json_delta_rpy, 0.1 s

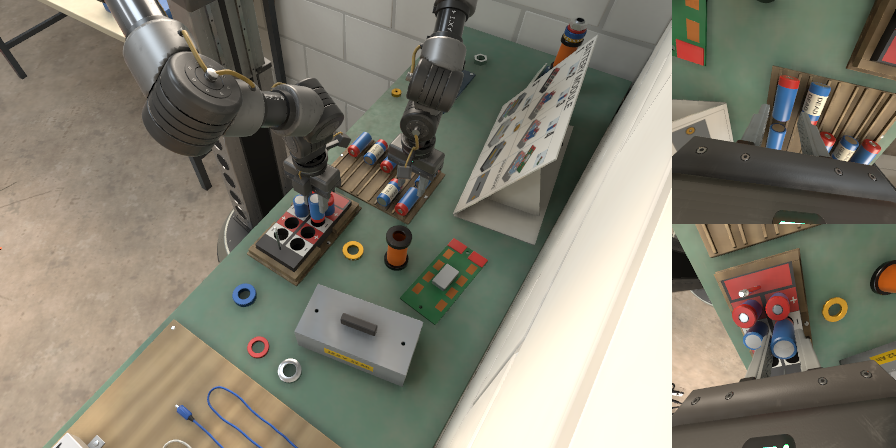R 395 -147 903, 0 1 -100, 98 17 0, 31. L 499 53 874, -1 0 -100, -99 -16 1, 41. Base. Camera 894 -529 1708, -43 38 -82, 70 71 -4

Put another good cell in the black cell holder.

{"right": {"position": {"x": -0.3, "y": -1.0, "z": -5.0}, "grip": 0.00}, "left": {"position": {"x": -0.4, "y": 1.1, "z": -8.1}}}
